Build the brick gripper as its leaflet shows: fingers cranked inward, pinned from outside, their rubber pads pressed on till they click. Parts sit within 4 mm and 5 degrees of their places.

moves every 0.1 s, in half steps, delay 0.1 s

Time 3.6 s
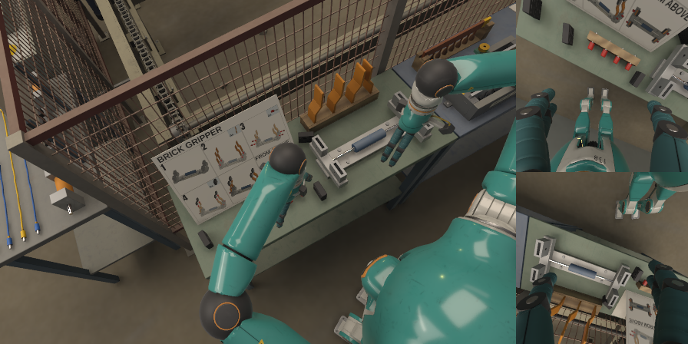C565 R571694352500600500437500422126t500425646i512574647m488574647e641656362 L496704318500600499562500578126t500575645i512426647m488426647e466652250

hold
L497492498
L492480497
L488466493
L485456490
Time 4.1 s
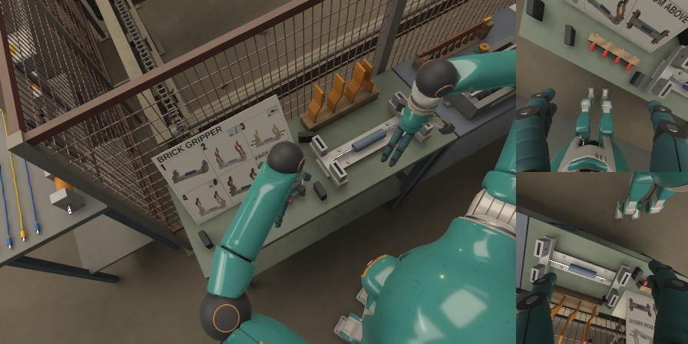C565 R571694352500600500437500422126t500425646i512574647m488574647e641656362 L495700317500600499562500578126t500575645i512426647m488426647e466650249

L483456492
L487468495
L492480497
hold
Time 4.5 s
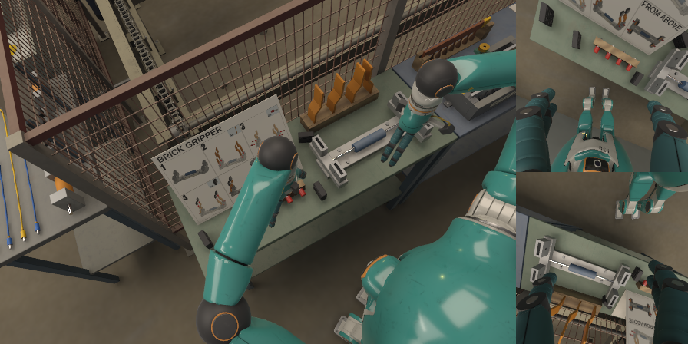C565 R571694352500600500437500422126t500425646i512574647m488574647e641656362 L492692315500600500562500578126t500575645i512426647m488426647e466647247

hold
hold
R501490498502500501500e502492497 L501490498
R504474498e510470487 L502472497502500501500e506496499
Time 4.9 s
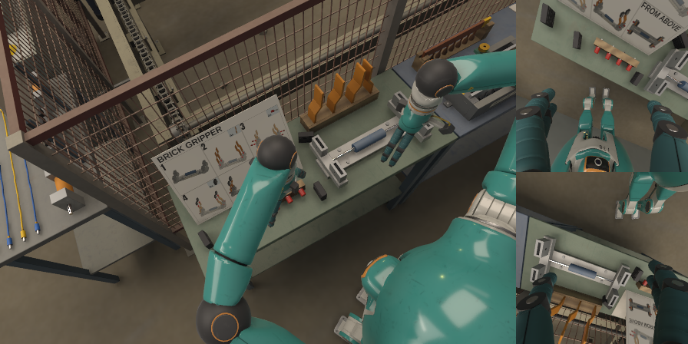C565 R571694352500600500437500422126t500425646i512574647m488574647e641656362 L492692315500600499562500578126t500575645i512426647m488426647e466647247

R504462498502500501500e517440475 L504458498503500502500e513492500
R500468500e518426468 L501468498e517490501
R498488503e512418459 L496490502498500499500e512502504
R496504505498500499500e506444467 L495514503497500498500e501518508
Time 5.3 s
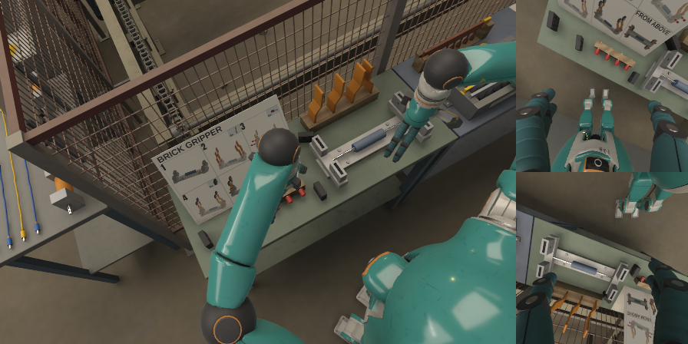C565 R571686351499600501437501422126t500425646i512574647m488574647e645641356 L492684315499600501562500578126t500575645i512426647m488426647e469645247

Re501476483
R500502503 L499500502500500500500
L500494500
hold
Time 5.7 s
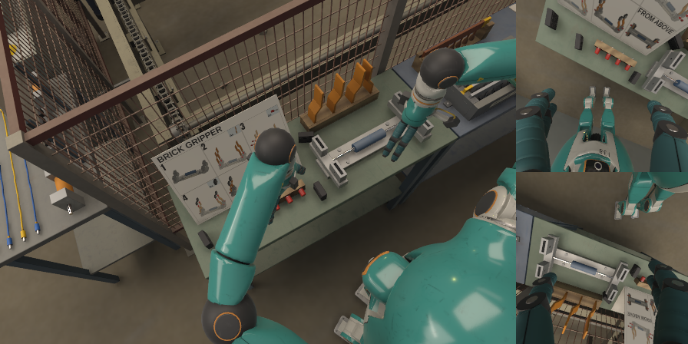C565 R571687352500600500437500422126t500425646i512574647m488574647e645638354 L492686316500600499562500578126t500575645i512426647m488426647e469647247

B501498498
B505493493
B510486486
B515478479
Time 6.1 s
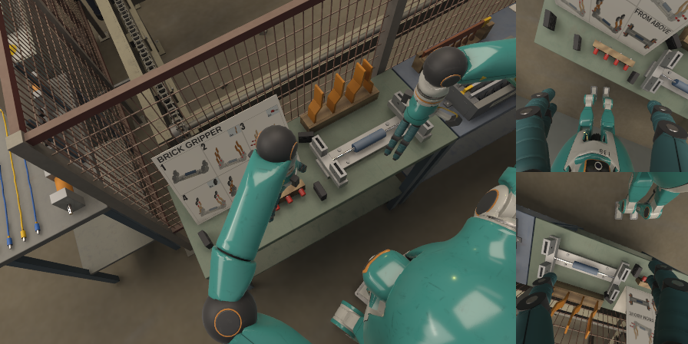C565 R573687353500600501436500423126t500425646i512574647m488574647e646638355 L493685318500600500563500578126t500575645i512426647m488426647e469647250

R501502506498500499500 B519472473
B521469470
B521469470
B519472472
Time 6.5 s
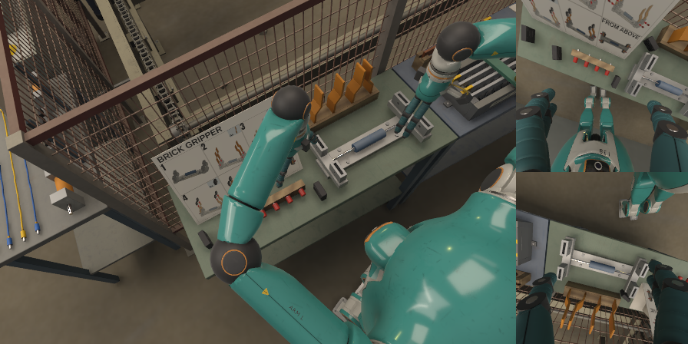C565 R585687371500600500429500429126t500425646i512574647m488574647e658638365 L502686344500600499570500571126t500575645i512426647m488426647e472647278

B516476477
B512483483
B506491491
hold
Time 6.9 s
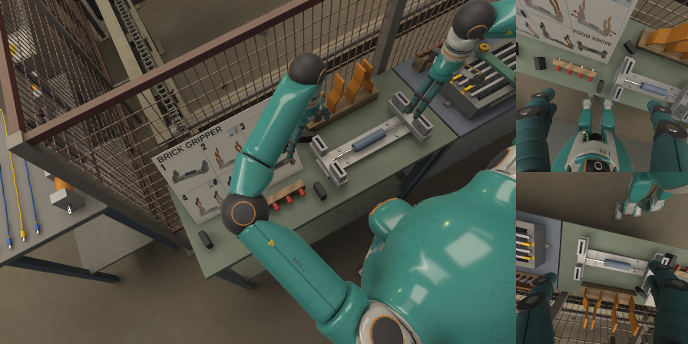C565 R593688381500600500425500433126t500425646i512574647m488574647e666638370 L509686358500600499574501567126t500575645i512426647m488426647e475647294

R498498495
hold
hold
hold
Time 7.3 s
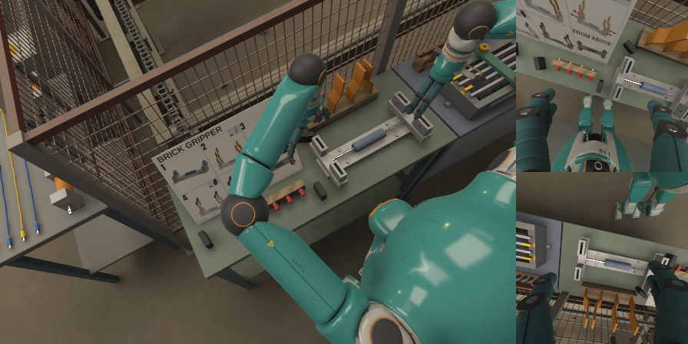C565 R593687380500600500425500433126t500425646i512574647m488574647e666638369 L508686356500600500574500567126t500575645i512426647m488426647e475647293

hold
hold
E498500
E481501
